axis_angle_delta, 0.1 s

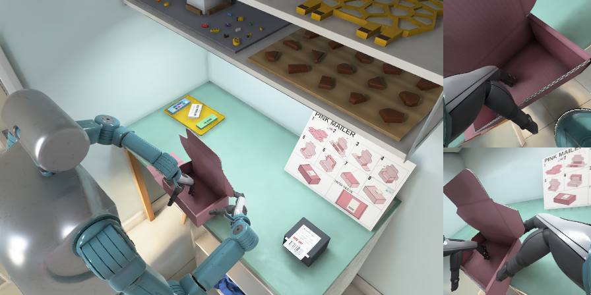R 473 -158 927, -12 85 -51, 99 10 -7, 96, tips 15 -12 123, 21 106 124, 4 106 126. L 409 19 837, -35 -1 -94, -94 -3 35, 96, tips 15 12 123, 21 -105 124, 4 -105 126. Base. Camera 4 -687 1962, 46 51 -73, 73 -69 -3

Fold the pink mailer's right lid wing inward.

right position: -2.6 3.0 -0.1; rotation: -0.11 -0.12 -0.99 6.9; thumb: 0.0 0.0 -0.1; index: 0.0 -0.1 0.0; middle: -0.1 0.0 0.0
left position: -0.2 0.1 -0.8; rotation: -0.14 0.99 -0.10 1.9; thumb: 0.0 -0.1 0.0; index: 0.0 0.0 0.1; middle: 0.1 -1.6 -0.3
base: 0.0 0.0 0.0
